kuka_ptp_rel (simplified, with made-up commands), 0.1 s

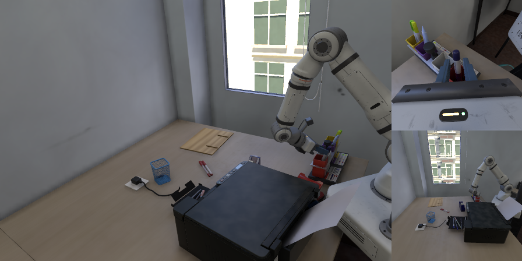R joints -34 37 126 -43 70 166, 383 47 142, -9 -84 -53, -99 11 0, 27. Torso joints 485. Base. Camera -523 786 785, 88 -19 -43, -26 -96 -9

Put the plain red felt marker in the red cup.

; hold
